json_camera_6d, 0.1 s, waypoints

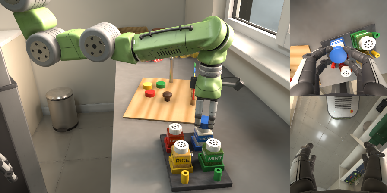R -343 182 476, 2 89 46, 77 -31 56, 126, tips 18 -74 147, 18 74 147, -18 74 147, -18 -74 147. L 177 71 725, 2 89 46, -27 45 -85, 24, tips 19 19 146, 18 -22 146, -18 -21 146, -18 19 146. Base. Camera 508, -2 -89 -46
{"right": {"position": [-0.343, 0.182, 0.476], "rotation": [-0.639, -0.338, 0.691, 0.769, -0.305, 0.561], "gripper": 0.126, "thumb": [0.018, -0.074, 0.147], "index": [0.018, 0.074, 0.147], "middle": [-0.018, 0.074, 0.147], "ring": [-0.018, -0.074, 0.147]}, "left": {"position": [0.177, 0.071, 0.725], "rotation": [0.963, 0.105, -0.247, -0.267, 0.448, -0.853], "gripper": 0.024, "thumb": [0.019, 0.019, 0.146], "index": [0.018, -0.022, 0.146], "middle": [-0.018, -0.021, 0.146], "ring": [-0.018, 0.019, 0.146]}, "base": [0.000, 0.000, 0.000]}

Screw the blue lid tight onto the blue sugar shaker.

{"right": {"position": [-0.344, 0.182, 0.476], "rotation": [-0.639, -0.337, 0.692, 0.769, -0.306, 0.561], "gripper": 0.126, "thumb": [0.018, -0.074, 0.147], "index": [0.018, 0.074, 0.147], "middle": [-0.018, 0.074, 0.147], "ring": [-0.018, -0.074, 0.147]}, "left": {"position": [0.176, 0.081, 0.729], "rotation": [0.963, 0.104, -0.247, -0.267, 0.448, -0.853], "gripper": 0.009, "thumb": [0.018, 0.005, 0.141], "index": [0.018, -0.003, 0.139], "middle": [-0.018, -0.003, 0.139], "ring": [-0.018, 0.003, 0.140]}, "base": [0.000, 0.000, 0.000]}
